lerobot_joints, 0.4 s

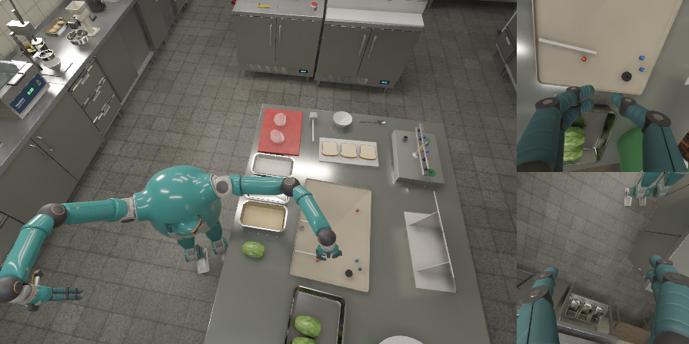R joints -3 147 14 63 -37 106 85, 385 -456 444, 0 0 -100, 0 100 0, 126, tips 0 -75 146, 12 74 147, -12 74 147. L joints 73 91 -50 69 -95 94 66, 483 616 206, 11 18 -98, 34 92 21, 24, tips 0 21 146, 12 -20 146, -12 -20 147. Torso joints 470. Base. Camera 750 228 1540, -52 13 -85, 29 96 -3
{"right_j1.pos": -2.6, "right_j2.pos": 146.8, "right_j3.pos": 13.8, "right_j4.pos": 62.9, "right_j5.pos": -36.5, "right_j6.pos": 105.9, "right_j7.pos": 85.0, "right_grip.pos": 100, "right_thumb_x.pos": 0.0, "right_thumb_y.pos": -74.9, "right_thumb_z.pos": 145.6, "right_index_x.pos": 11.5, "right_index_y.pos": 73.6, "right_index_z.pos": 146.7, "right_middle_x.pos": -11.5, "right_middle_y.pos": 73.6, "right_middle_z.pos": 146.7, "left_j1.pos": 73.4, "left_j2.pos": 90.7, "left_j3.pos": -49.7, "left_j4.pos": 68.5, "left_j5.pos": -95.4, "left_j6.pos": 93.7, "left_j7.pos": 66.0, "left_grip.pos": 19, "left_thumb_x.pos": 0.0, "left_thumb_y.pos": 21.3, "left_thumb_z.pos": 145.5, "left_index_x.pos": 11.5, "left_index_y.pos": -20.4, "left_index_z.pos": 146.2, "left_middle_x.pos": -11.5, "left_middle_y.pos": -20.3, "left_middle_z.pos": 146.7, "t1.pos": 469.7, "forward.pos": 0.0, "left.pos": 0.0, "turn_left.pos": 0.0}

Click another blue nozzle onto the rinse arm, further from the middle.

{"right_j1.pos": -2.6, "right_j2.pos": 146.8, "right_j3.pos": 13.8, "right_j4.pos": 62.9, "right_j5.pos": -36.5, "right_j6.pos": 105.9, "right_j7.pos": 85.0, "right_grip.pos": 100, "right_thumb_x.pos": 0.0, "right_thumb_y.pos": -74.9, "right_thumb_z.pos": 145.6, "right_index_x.pos": 11.5, "right_index_y.pos": 73.6, "right_index_z.pos": 146.7, "right_middle_x.pos": -11.5, "right_middle_y.pos": 73.6, "right_middle_z.pos": 146.7, "left_j1.pos": 71.9, "left_j2.pos": 90.3, "left_j3.pos": -51.1, "left_j4.pos": 66.1, "left_j5.pos": -98.7, "left_j6.pos": 89.3, "left_j7.pos": 46.7, "left_grip.pos": 20, "left_thumb_x.pos": 0.0, "left_thumb_y.pos": 21.6, "left_thumb_z.pos": 145.6, "left_index_x.pos": 11.5, "left_index_y.pos": -19.7, "left_index_z.pos": 146.2, "left_middle_x.pos": -11.5, "left_middle_y.pos": -20.6, "left_middle_z.pos": 146.8, "t1.pos": 469.7, "forward.pos": 0.0, "left.pos": 0.0, "turn_left.pos": 0.0}
